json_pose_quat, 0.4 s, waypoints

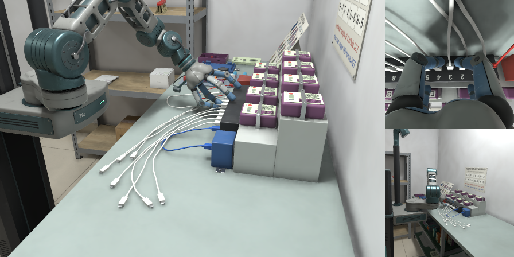R 529 282 853, 70 1 -71, 50 70 51, 93, tips 0 -29 157, 27 0 157, 0 83 158, -87 0 158. Base. Camera 743 -795 1276, -26 86 -44, 96 28 -1
{"arm": {"position": [0.529, 0.282, 0.853], "rotation": [0.349, 0.358, 0.853, 0.152], "gripper": 0.093, "thumb": [0.000, -0.029, 0.157], "index": [0.027, 0.000, 0.157], "middle": [0.000, 0.083, 0.158], "ring": [-0.087, 0.000, 0.158]}, "base": [0.000, 0.000, 0.000]}

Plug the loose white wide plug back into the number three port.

{"arm": {"position": [0.521, 0.283, 0.853], "rotation": [0.351, 0.340, 0.858, 0.155], "gripper": 0.090, "thumb": [0.000, -0.026, 0.158]}}
